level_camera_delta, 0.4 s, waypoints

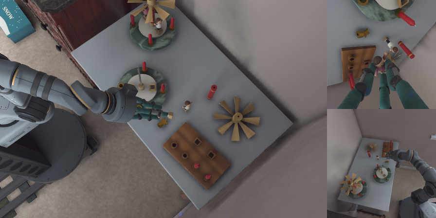R -12 896 274, 70 71 8, -15 3 99, 25. Camera 1051, 0 95 31, 100 0 0

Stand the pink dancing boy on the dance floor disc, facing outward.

R475492515444462499494
